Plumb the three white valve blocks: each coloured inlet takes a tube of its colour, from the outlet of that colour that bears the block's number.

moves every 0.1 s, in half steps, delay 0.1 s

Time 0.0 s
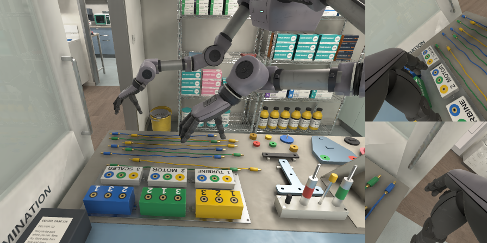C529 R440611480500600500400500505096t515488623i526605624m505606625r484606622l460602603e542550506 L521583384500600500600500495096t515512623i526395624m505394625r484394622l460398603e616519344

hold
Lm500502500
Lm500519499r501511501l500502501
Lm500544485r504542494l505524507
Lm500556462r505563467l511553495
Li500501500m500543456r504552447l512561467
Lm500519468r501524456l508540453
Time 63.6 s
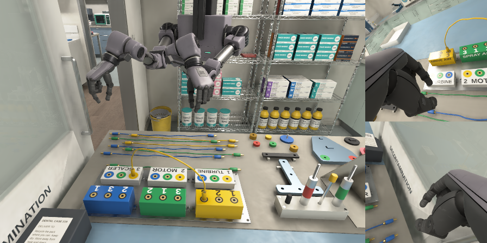C529 R429576437503599489422495437011t515528624i522564626m505543574r489540566l473537559e474560528 L517576419493599490452505588012t515472624i522435626m505456574r489460566l473463560e534575508

hold
R504522499502492508500 L514522505500504492500
R508548498506480515500 L528548511502508483500
R516584498511470526500 L546582523503514472500
R517604495511460534500 L557602526503520466500
R520618497512456538500 L566616530504522462500
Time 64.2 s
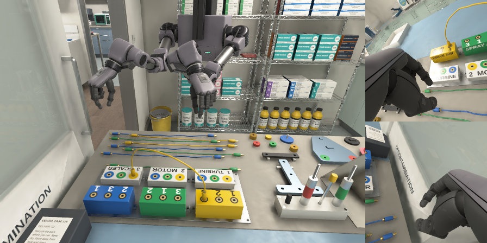C529 R430584436494600492431490428011t515528624i522564626m505543574r489540566l473537559e476565530 L522584421503600491458509590012t515472624i522435626m505456574r489460566l473463560e536582512

R518614497512456536500 L566616530504520460500
R517612495512458536500 L564612528504520460500
R515602496511460534500 L557602526503518464500
R514582498509470526500 L545580519503514472500
R508550500504480515500 L528552513502508483500
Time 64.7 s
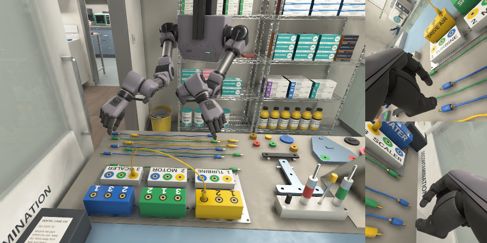C529 R433613435464593495468483407011t515528624i522564626m505543574r489540566l473537559e482580537 L539613428535593491480517597012t515472624i522435626m505456574r489460566l473463560e545601526

R501522498502490508500 L513524503500504492500
R499508498 L504508501
hold
R500498500
L498500501502500499500
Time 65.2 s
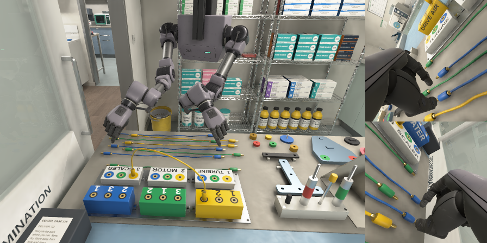C529 R434620435458590494478483404011t515528624i522564626m505543574r489540566l473537559e483583538 L544620430542590490485517597012t515472624i522435626m505456574r489460566l473463560e548605530

R500504500500500506500 L498504501500500494500
R502508499501500512500 L498508501499500488500
R505516503501500520500 L496514501499500480500
R505518503501502527500 L494518502499502473500
R507524502500502531500 L494522502498502469500
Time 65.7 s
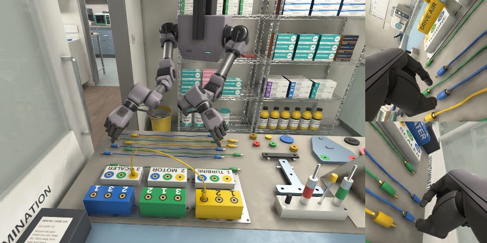C529 R434621435451587494479482404011t515528624i522564626m505543574r489540566l473537559e484584539 L544621430549587490486519597012t515472624i522435626m505456574r489460566l473463560e547605530

R506524500500500529500 L496524501498502471500
R504528499501500525500 L496528501498500476500
R502528499501500520500 L496528501499500482500
R502524499502500514500 L498524501499500488500
R502516499 L502514499500500492500
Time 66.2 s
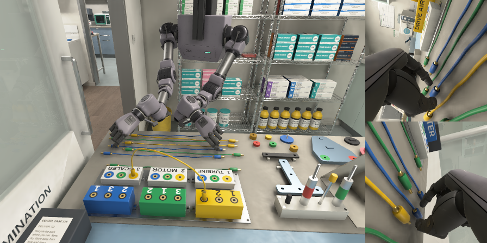C529 R435627436432573495483478404011t515528624i522564626m505543574r489540566l473537559e484585540 L543627431568573489492522597012t515472624i522435626m505456574r489460566l473463560e546604531

R500508500499500502500 L502510499
L502508499500500500500
Rt503501501 L502506501
Lt503500501
Ri500498500 Lt503499501i500503500
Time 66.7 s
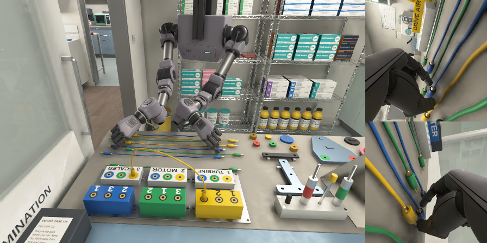C529 R435628435429570495484477404011t513528624i522564626m505543574r489540566l473537559e483585540 L543628430570570489493523597011t513472624i522435626m505456574r489460566l473463560e546604530

Rt503504500i500494500 Lt503496500i500506499
R499504502t502507500 L504504501t502494500i499506500
Ri499494500 Lt502494500i499506500
Rt502506500i499494500 Lt502495500i499505500
Rt502506500i499494500 Lt502495500i499506500
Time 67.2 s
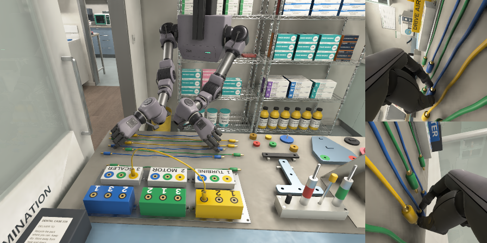C529 R435629435429570495484477404003t513533625i521558626m505543574r489540566l473537559e483585539 L543628430570570489493523597003t513467625i521442626m505456574r489460566l473463560e546604530

Rt503505498i500496498 Lt503496499i500504499
Rt503509497i500493496m500500497r500501498l500500498 Lt503492498i500508497m500500498r500499498l500500498
Rr500500497 Lt503492497m500500497r500500497
Rt502509498i499491497m500500497l500500497 Lt502490497i499510496m500500497l500500497
Rm500500497r500500497 Li499510497m500500497r500500497
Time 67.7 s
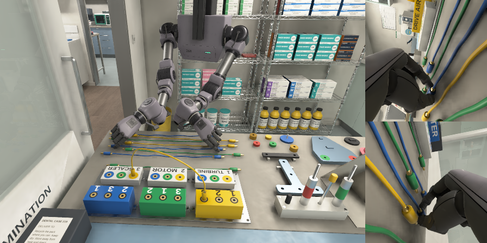C529 R435629435429570495484477404000t513535624i521558625m505543571r489540564l473537558e483585540 L543628430570570489493523597001t513466624i521443626m505456572r489460564l473463558e546604530

hold
Rm500500497r500500497l500500498 Lm500500497r500500497l500500498
R499500502501500498500t502510497i499489496m500500497r500500497l500500498 L501502502t503489497i499511496m500500497r500500497l500500498
R499490502500500492500t503515495i499484494m500500497l500500498 L501492502502500506500t504484495i499516493m500500497l500500498
R500476500500500484500i499485494m500500497r500501497l500501498 L501480502502500514500t504482494i499517492m500500497r500499497l500499498
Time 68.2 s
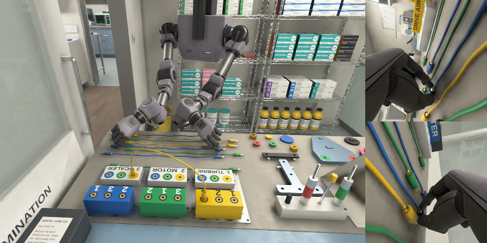C529 R435628436430571495484478404000t513535625i521557626m505544567r489540560l473537555e483585540 L543628430570571489493523597000t513465624i521444626m505456567r489460560l473463555e546604530

R504456499498500469500t503510497i499490496m500500497l500501498 L498460501502500529500t504484496i499515494m500500497l500499498
R506440498499500457500t504509498i499491497m500501498 L494448500502500539500t504489498i499509497m500500497r500499498l500499498
R508432500496502447500t504511497i499489496m500501498r500501499l500501499 L489440499502500547500t504490498m500499498r500499499
R509430502495506443500t504513496i499488495l500501499 L487442499503500549500t504489497i499511496r500499499l500499499
R506430509492514446500t504514495i499486494r500501499 L481438497503498549500t504487496i499514495r500499499
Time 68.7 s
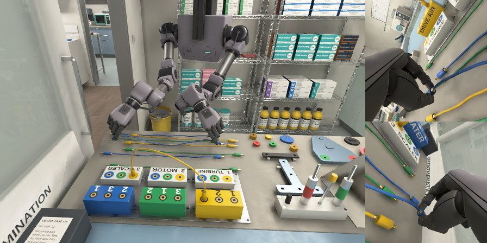C529 R437617436457590494476482405000t512535625i521557626m505545563r488542557l473539552e486584539 L541618431545589490487518597000t512465625i521444626m505455563r488458557l473462552e545604531

R500430515488522449500t504516495i499484494r500501499l500501499 L471436493504498546500t504486495i499515493r500499499l500499499
R494432522486530456500t504514496i499486495 L456432489504498546500t505484495i499517493l500499499
R490434525485536461500t505515495i499485494l500501499 L442430485502498545500t504489497i499512496m500500499
R489436528484540463500t505517494i499483493 L431428484501496543500t504490498i499509497
R485436529484542465500 L427430483501496541500t504491498m500500501r500500501
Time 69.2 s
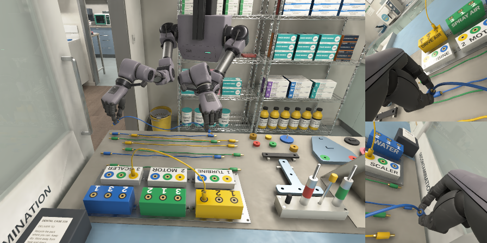C529 R438599440495599487448486416000t512536624i521556626m505545563r488543556l472540551e482582537 L529601428506600492480509597000t512465625i521444626m505455563r488457556l472460551e542598523

R484438531485542467500 L424430481502496539500l500500501
R486438531485544467500 L424430479502496539500t504489497
R486438533485544467500 L424430479501496541500t504490497
R488440530485542469500 L429436482500496539500t504489497i499510496
R490450525488534472500 L440446485501496533500t504487496i499512495m500500499
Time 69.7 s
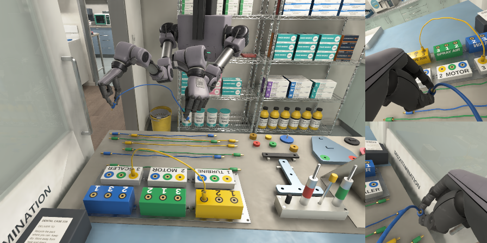C529 R435585447514595473420495440000t512536624i521556626m505545563r488543556l472540551e480581537 L510585423475596493475501597001t512465625i521444626m505455564r488457557l472460552e536585514

R492462517492526479500 L455460487501498525500t504489497i499511496r500500499l500500499
R494482510t506514496i499485494 L478480494t504490497i499510496
R499494504499504498500t505509497i499490496 L493492498499500504500i499509497r500501500
Rt505508498i499492497 Lm500500501r500500501l500500501
R500500500500500500500m500500501r500500501l500500501
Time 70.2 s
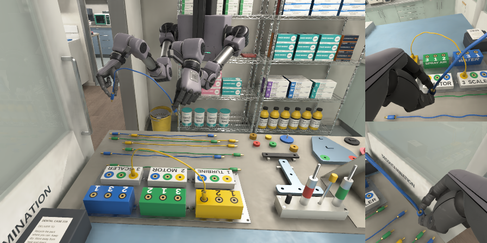C529 R434576451522590463410504456000t512535624i521556626m505545563r488543556l472540551e478580537 L500576421458590492473496596001t513465625i521444626m505455563r488458556l472460551e534580511

hold
Lt502491497i499510496
B502501502
B510503508
B524506518
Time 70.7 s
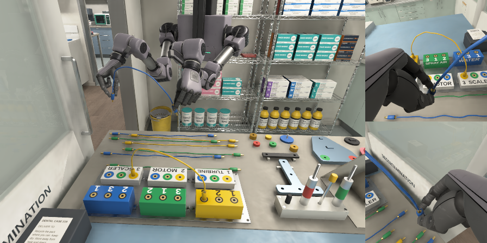C529 R434577450522590464410504456001t514535625i521557626m505545564r488543557l472540552e478580536 L500577420458590492473496596001t513465624i521444626m505455564r488457557l472460552e534580511

R500498494 B539510529
B550514538
Rt502509498l500499500 B556517544
B560519547
B560518547
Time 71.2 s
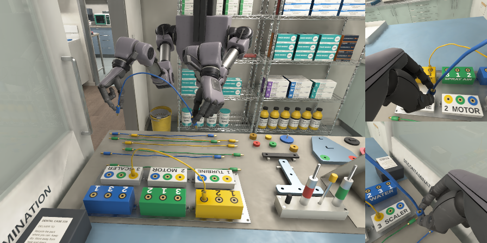C529 R450577415526590467416504445001t513535625i521557626m505545564r488543557l472540552e483580510 L519577394459590487462496592001t512465624i521444626m505455564r488457557l472460552e541580491

L499498498 B556516543
B547513536
B537510528
B522506517
hold
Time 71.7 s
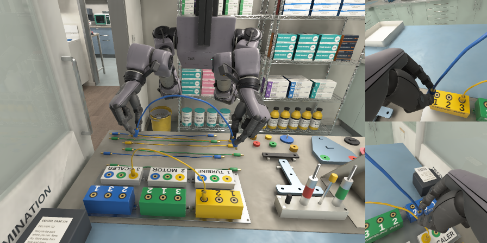C529 R472576379531590470424504435001t513535625i521557626m505545564r488543557l472539552e493580475 L543576367461590482450496586001t512465624i521444626m505455564r488457557l472460552e553580465

hold
hold
hold
hold
hold
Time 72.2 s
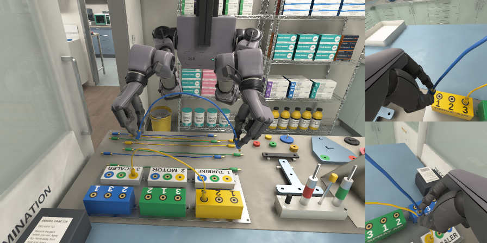C529 R473576378531590470424504435001t513535625i521557626m505545564r488543557l472539552e494580473 L544576367461590482449496586001t512465624i521444626m505455564r488457557l472460552e554580463

hold
R480504489497508497500t501510497i499491497 L486500494499504504500t504490497i499510496
R458510476492516492500t502511496i499490496 L471500483498506509500t504489497i499511496l500500499
R431518461488526487500m500500499r500500499l500501500 L451502472498510515500m500500499r500500499
R414524451483532482500t503510497i499489496l500501499 L439502465497514519500
